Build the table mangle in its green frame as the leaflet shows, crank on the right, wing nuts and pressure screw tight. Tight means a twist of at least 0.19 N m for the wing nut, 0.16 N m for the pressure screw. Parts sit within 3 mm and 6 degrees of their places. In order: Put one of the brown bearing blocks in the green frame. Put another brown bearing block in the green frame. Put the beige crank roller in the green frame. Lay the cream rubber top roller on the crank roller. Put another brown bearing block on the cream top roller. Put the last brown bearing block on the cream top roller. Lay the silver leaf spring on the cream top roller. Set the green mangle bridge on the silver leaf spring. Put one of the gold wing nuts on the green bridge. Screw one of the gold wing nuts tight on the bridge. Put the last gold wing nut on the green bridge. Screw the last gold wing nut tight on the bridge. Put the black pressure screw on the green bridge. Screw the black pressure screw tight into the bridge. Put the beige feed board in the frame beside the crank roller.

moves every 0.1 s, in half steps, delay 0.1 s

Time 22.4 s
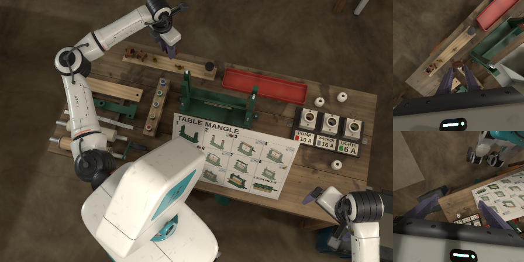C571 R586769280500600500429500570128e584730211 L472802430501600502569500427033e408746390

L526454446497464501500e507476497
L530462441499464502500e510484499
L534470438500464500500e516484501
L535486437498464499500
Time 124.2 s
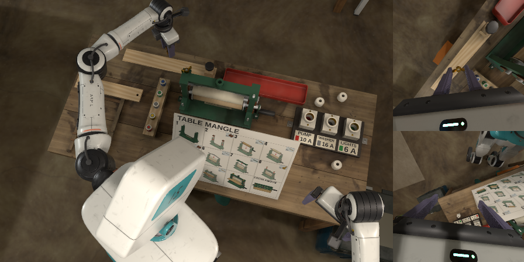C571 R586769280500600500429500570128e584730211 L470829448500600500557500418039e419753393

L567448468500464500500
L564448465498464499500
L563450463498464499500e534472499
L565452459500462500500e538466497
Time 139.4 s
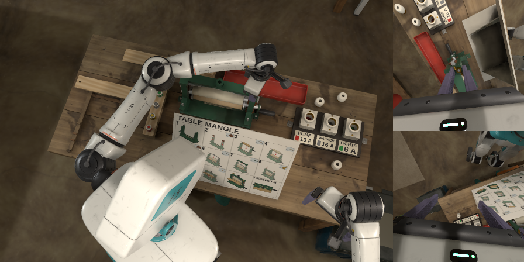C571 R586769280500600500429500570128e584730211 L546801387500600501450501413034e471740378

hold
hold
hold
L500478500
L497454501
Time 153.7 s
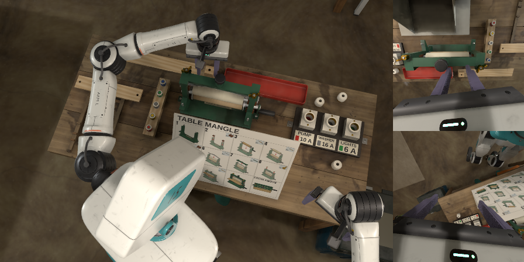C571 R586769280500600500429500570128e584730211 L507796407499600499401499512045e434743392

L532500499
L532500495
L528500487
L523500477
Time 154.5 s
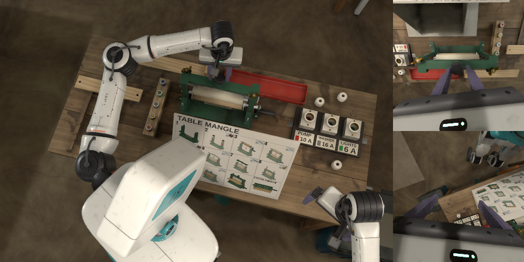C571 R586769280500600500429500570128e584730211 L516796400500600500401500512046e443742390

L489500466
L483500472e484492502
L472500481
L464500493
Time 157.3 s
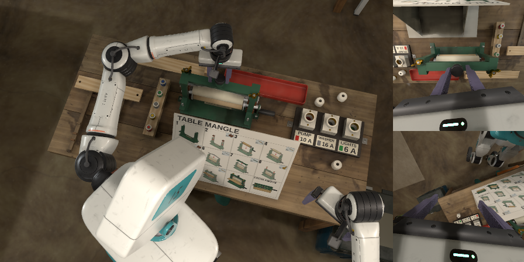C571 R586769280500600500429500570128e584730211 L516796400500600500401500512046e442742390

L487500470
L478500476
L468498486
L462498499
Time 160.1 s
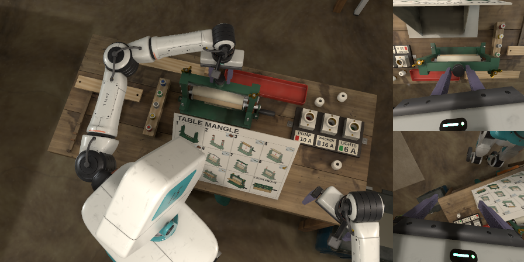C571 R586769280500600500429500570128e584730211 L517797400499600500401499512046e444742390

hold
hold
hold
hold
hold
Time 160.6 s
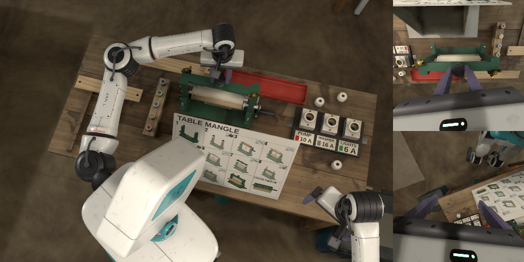C571 R586769280500600500429500570128e584730211 L517797400499600500401499512037e444742390

L500500500500518500500
L500500500500548500500
L499500502500570500500
L499500502500578500500
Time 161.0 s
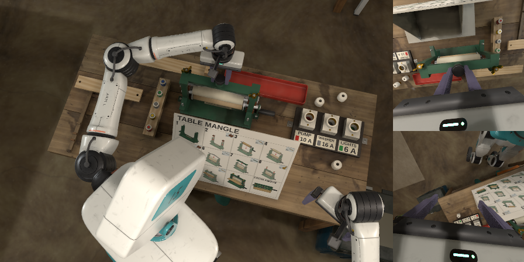C571 R586769280500600500429500570128e584730211 L517797400499600500404499528037e444742390

L498500499500562500500
L497500498499532502500
hold
hold
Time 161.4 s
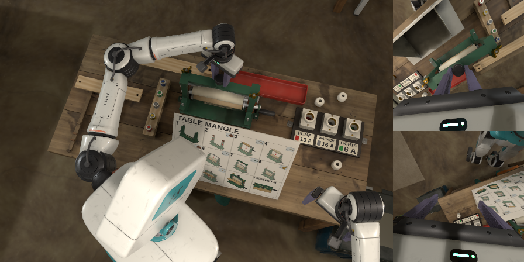C571 R586769280500600500429500570128e584730211 L517797400500600500423500564037e444743390

L497500501502520501500
L497500501502538501500
L496500499499544502500
L494500501499540502500
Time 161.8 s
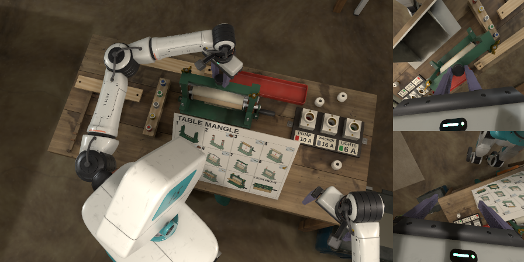C571 R586769280500600500429500570128e584730211 L517797400500600500432500574037e444743390

L496500502500526500500
hold
L494500501501504503500
hold
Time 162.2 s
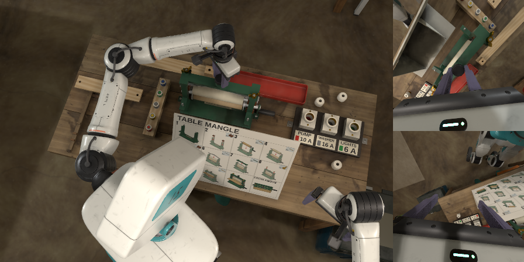C571 R586769280500600500429500570128e584730211 L517797399501600500447500585036e444744390

hold
L494500501502510501500
L494500501502516501500
L495500504501520503500
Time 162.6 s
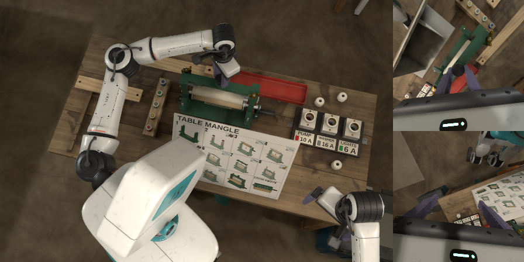C571 R586769280500600500429500570128e584730211 L517797399500600500450500586037e444744390

L495500504501520503500
L496500502501520503500
L493500503502520501500e496490499
L493500503500514500500
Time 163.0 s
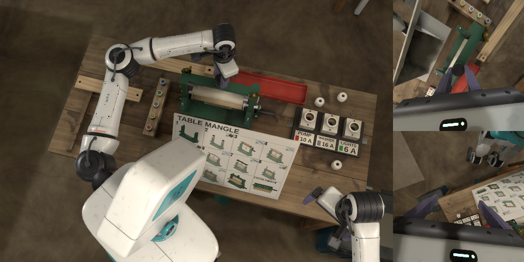C571 R586769280500600500429500570128e584730211 L518797399500600500461500592037e444744390

hold
hold
L499500502500500500500
hold
hold
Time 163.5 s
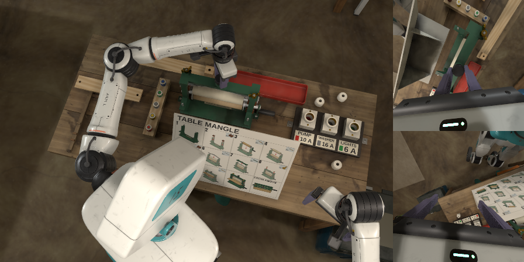C571 R586769280500600500429500570128e584730211 L517797399500600500466500594037e444743390

hold
L500500500
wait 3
L500500500500500500514
L500500500500500500511
hold
hold
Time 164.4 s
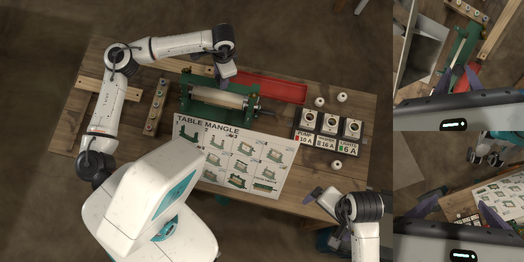C571 R586769280500600500429500570128e584730211 L517797399500600500466500594051e444743390

hold
hold
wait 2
L496478502501502503500
L493456503
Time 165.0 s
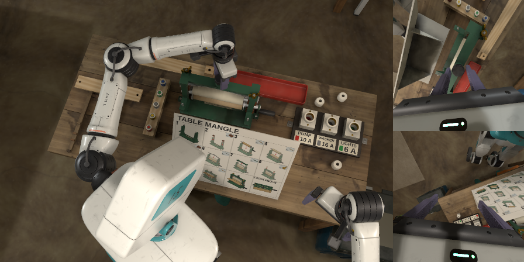C571 R586769280500600500429500570128e584730211 L517796399500600500466500594048e444743390

L480450501500496500500
L465458498500490500503
L453474498503480499500
L447490496503470499504
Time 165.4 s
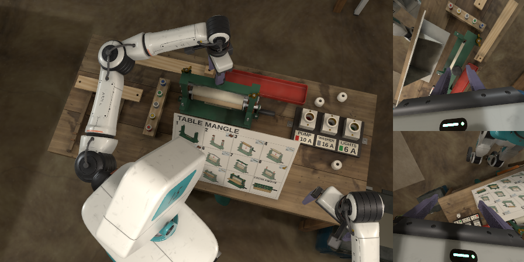C571 R586769280500600500429500570128e584730211 L512786399500600501462499592048e441739390

L445500497500466500500
L442506497500466500505
L442510497501466498500
L445512497501464498500
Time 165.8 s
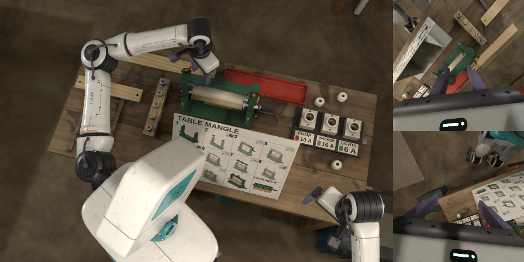C571 R586769280500600500429500570128e584730211 L499787399500600502439498579053e429740391

L445514497500464500500
L446516498502466501503
L445516500502466501500
L445518500501464498500
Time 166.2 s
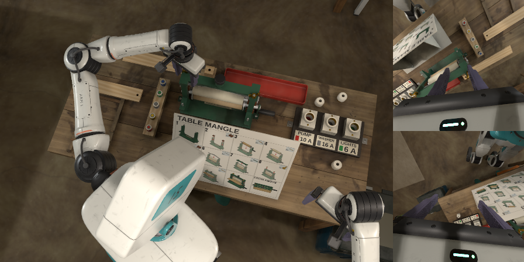C571 R586769280500600500429500570128e584730211 L487790398501600504420498560056e416742391

L445520500501464498500
L445520500501466498503
L447522501501466498500
L447522501501464498500
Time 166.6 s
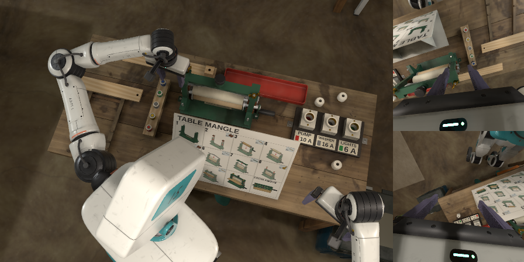C571 R586769280500600500429500570128e584730211 L475794398501600506407499536059e403746389

L448524502499464497500
L448524502499466497500
L447526504501466498500
L449526505501464498504
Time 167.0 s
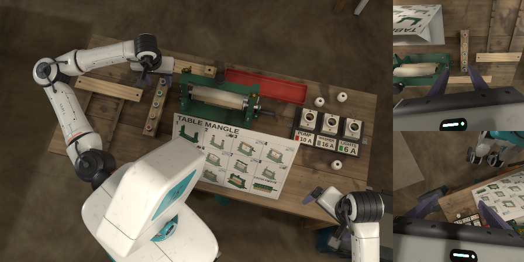C571 R586769280500600500429500570128e584730211 L463800399502600507400501509059e391750384

L449526505502464497500
L451528506502466497505
L451528506499466497500
L452530507499464497500
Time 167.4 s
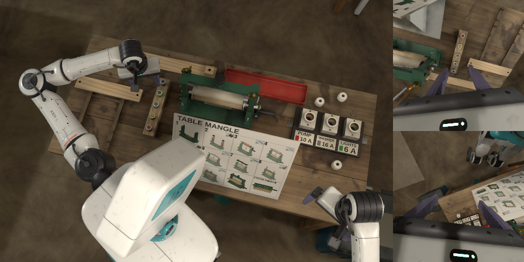C571 R586769280500600500429500570128e584730211 L452806400502600509402504482064e380754377

L451532509502464497500
L453530510502466497500
L453532510501466496503
Re500500500 L455534511501464496500e468516462
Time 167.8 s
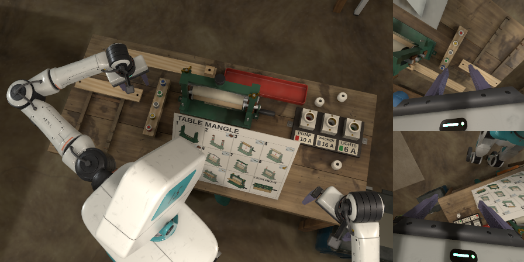C571 R586769280500600500429500570128e584730211 L441813402503599510410507456067e371756369

L455534513502464497500
L457534515502466497500
L457536515501466496500
L458536516502464494500
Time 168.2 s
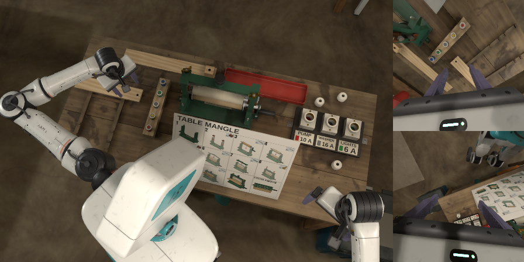C571 R586769280500600500429500570128e584730211 L431821405503599511426510433067e365759361

L460538517501464496500
L462538518501466496500
L462538521503466495500
L463542523503466495500
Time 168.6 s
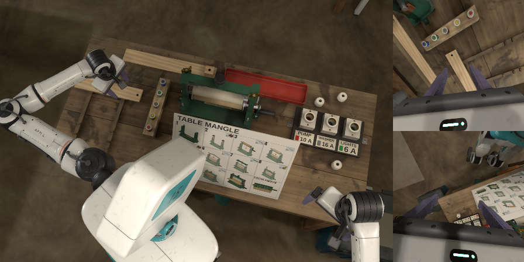C571 R586769280500600500429500570128e584730211 L422829409504599513447513416067e361759355

L463546526501466496500e493506488
L462550528501468496500e497510493
L472544525501476496500e498506496
L482534517502484497500e500498500
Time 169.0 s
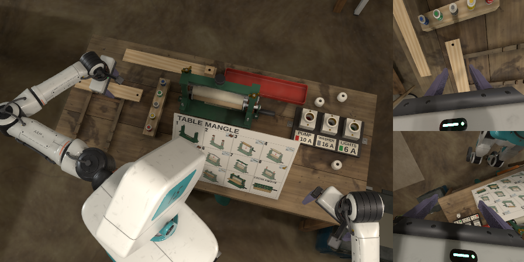C571 R586769280500600500429500570128e584730211 L414840414504599514470515406067e359760352

L492526509
L495522504
L499514502
L500504500
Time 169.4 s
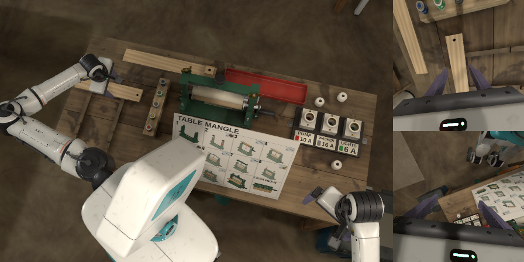C571 R586769280500600500429500570128e584730211 L412845416504599515475516404067e360760353

hold
hold
L502516501
L504532505499500502500
L503538507
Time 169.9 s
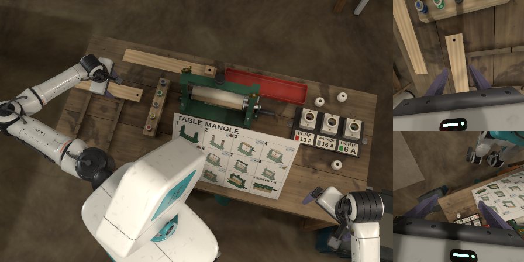C571 R586769280500600500429500570128e584730211 L412847416504599515475516405067e360760354

L503538507
L502532504
L501522503
L501510503
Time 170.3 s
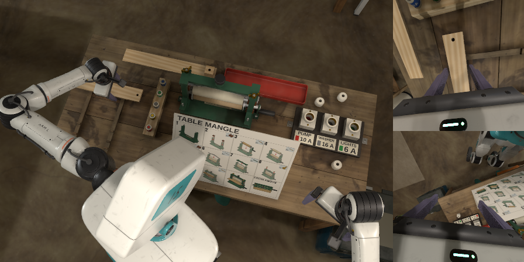C571 R586769280500600500429500570128e584730211 L413855418503599515475515404067e363759358

hold
L501508503501500498460
L501508503501500498460
L502508501503500499460
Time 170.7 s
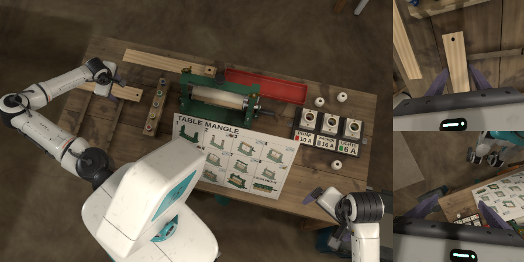C571 R586769280500600500429500570128e584730211 L413855418503599514475514404067e363759359

hold
hold
hold
hold
hold
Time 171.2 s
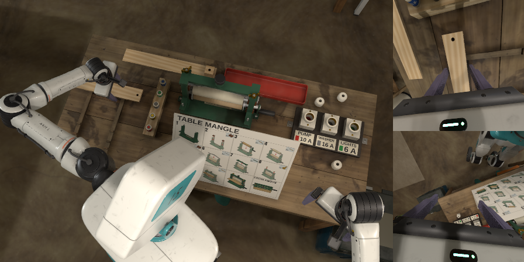C571 R586769280500600500429500570128e584730211 L413855418503599514475514404067e363759359

L501506506504498498460
L501506506503498499490
L501506506503500499490
L501506506503500499490
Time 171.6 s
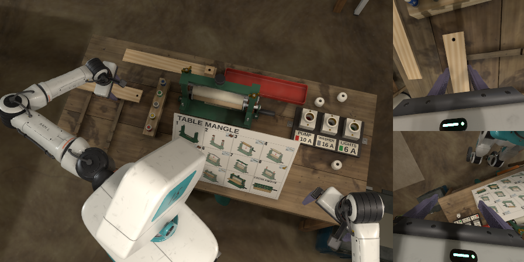C571 R586769280500600500429500570128e584730211 L413856417503599514475514404056e363759359

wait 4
L501482506
L503458502e487508480
L518438481
L536430464
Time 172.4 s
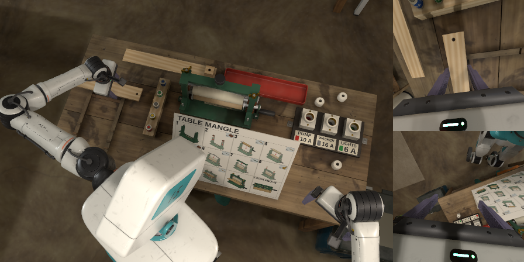C571 R586769280500600500429500570128e584730211 L413851418503599515475515404056e362759357

L550428454
L559428450498500499500
L565426452
L569428454
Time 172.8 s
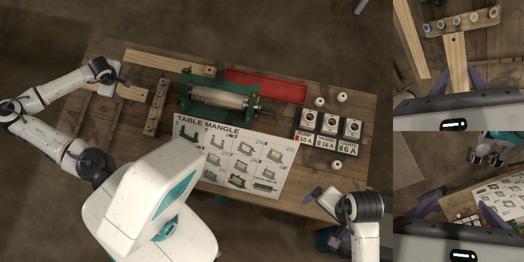C571 R586769280500600500429500570128e584730211 L424836408504599515475516404056e360759354

L574430458
L577432460
L579434464
L581436468
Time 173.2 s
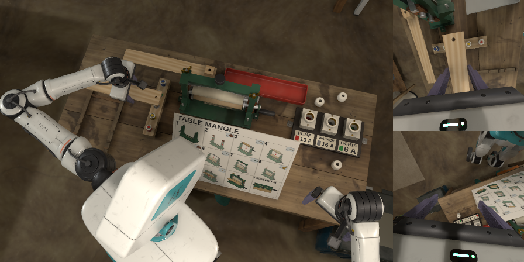C571 R586769280500600500429500570128e584730211 L439820399504599515475516404056e366758363

L583438469
L586440471
L590442473e586458559
L591444474
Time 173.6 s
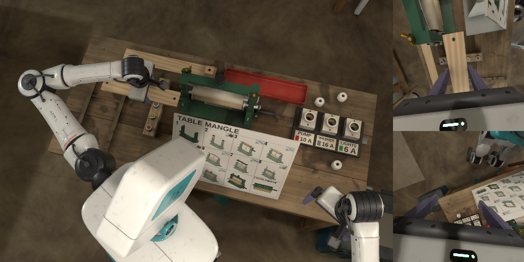C571 R586769280500600500429500570128e584730211 L458806392504599515475515404056e382753378

L592446477
L596454477
L600458480
L600462482
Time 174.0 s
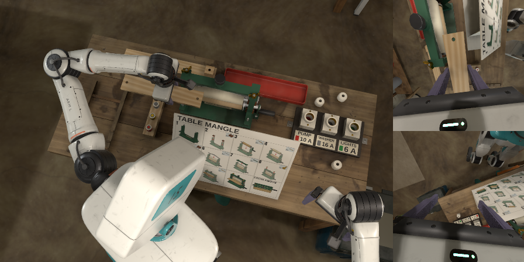C571 R586769280500600500429500570128e584730211 L479794386503599515475515404056e404743388

L602472484
L605482483e601470500
L604502485
L599524489
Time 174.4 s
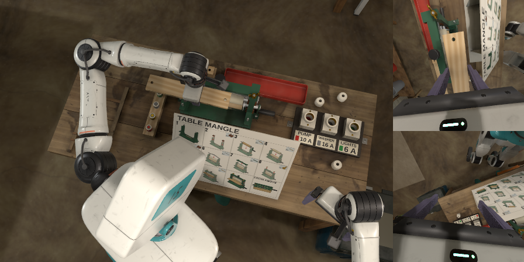C571 R586769280500600500429500570128e584730211 L501788382503599514475515404056e428735390

L579556492
L555580496
L530588498
L510584499
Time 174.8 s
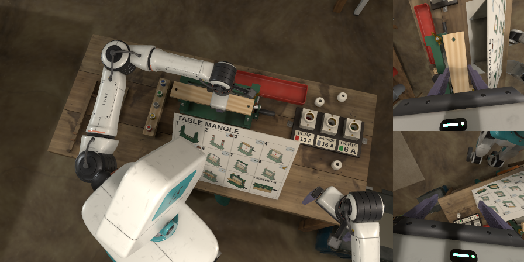C571 R586769280500600500429500570128e584730211 L519798380503599515475515404056e445738389

L500578500
L499574502
L499564502
L498552499e502514501
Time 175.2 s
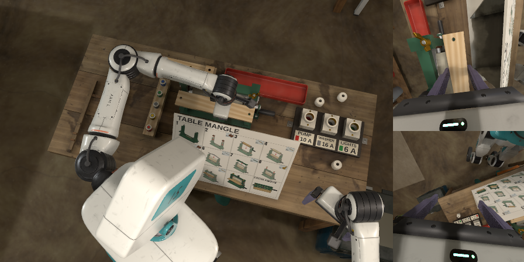C571 R586769280500600500429500570128e584730211 L521816380504599515475515404056e446747390

L498538499e499510502
L500524500
L500514500
hold
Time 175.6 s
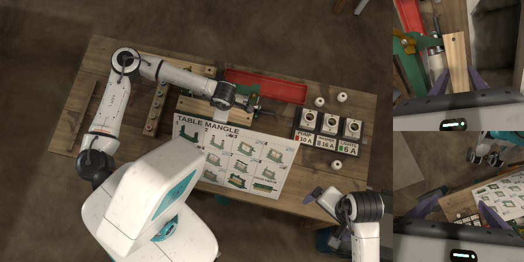C571 R586769280500600500429500570128e584729211 L521825380504599515475515404056e446750391

hold
hold
hold
L501502506
L503506509
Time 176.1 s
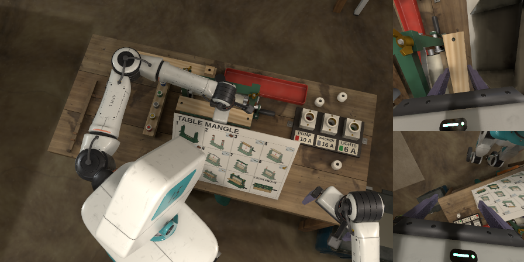C571 R586769280500600500429500570128e584730211 L521826380504599515475515404056e446750391

L502508508500498500500
L501508506
L501510503
L500512500
